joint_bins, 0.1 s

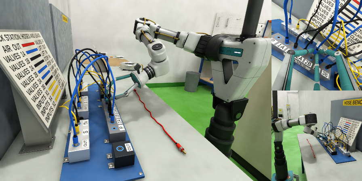R joints 114 39 -115 132 -153 75 14, 616 -76 93, 88 11 -47, 12 -99 0, 7, tips 0 -16 199, 5 4 198, -6 4 197. Torso joints 279. Base. Camera 682 523 354, -29 -89 -35, -96 29 6

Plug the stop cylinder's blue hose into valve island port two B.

128 128 128 128 128 128 128 13 128 128 128 128 128 128 128 128 128 128 128 128 128
